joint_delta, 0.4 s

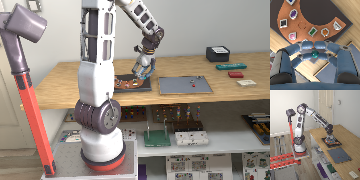R joints 34 6 124 26 48 -5, 710 -167 62, 25 23 -94, 69 -72 0, 2, tips 18 -12 128, 18 6 126, -18 16 131, -18 -16 131. Torso joints 216. Base. Camera -352 -149 518, 89 2 -45, -1 -100 -5

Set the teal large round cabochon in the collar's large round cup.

R385521501513495449499t500501500i500499500m500490495r500510495 B500500500
